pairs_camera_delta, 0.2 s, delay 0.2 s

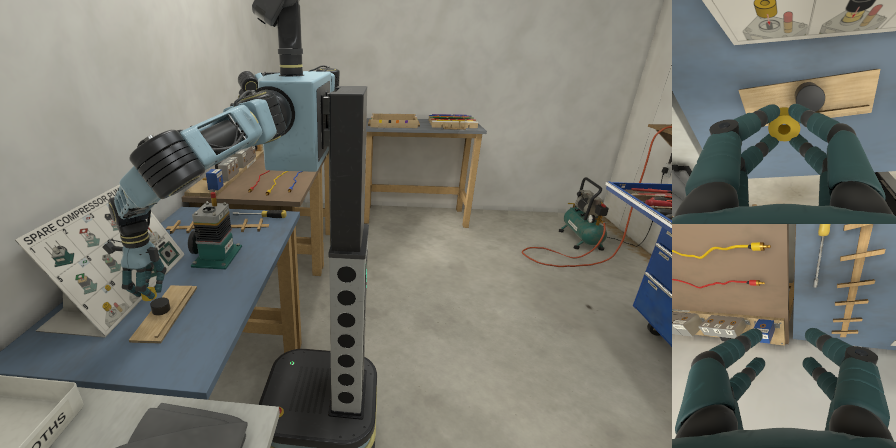R -383 -348 1577, -29 75 59, -14 58 -80, 44, tips 19 -30 131, 19 30 131, -19 30 131, -19 -30 131. L -473 166 997, 0 91 42, 21 -41 89, 8, tips 19 12 131, 19 -12 130, -19 -13 131, -19 14 131. Base. Camera 667, 0 -91 -42

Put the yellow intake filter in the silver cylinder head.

R: position x=+0 y=+0 z=+0 grip=+1 thumb thumb_x=+0 thumb_y=-1 thumb_z=+0 index index_x=+0 index_y=+0 index_z=+0 middle middle_x=+0 middle_y=+0 middle_z=+0 ring ring_x=+0 ring_y=+0 ring_z=+0 | L: position x=+18 y=-118 z=+45 rotation rx=-0.2 ry=-24.0 rz=-11.4 grip=-8 thumb thumb_x=+0 thumb_y=-2 thumb_z=-1 index index_x=+0 index_y=+5 index_z=-1 middle middle_x=+0 middle_y=+6 middle_z=-2 ring ring_x=+0 ring_y=-6 ring_z=-2 | base forward=+0 left=+0 turn_left=+0.0
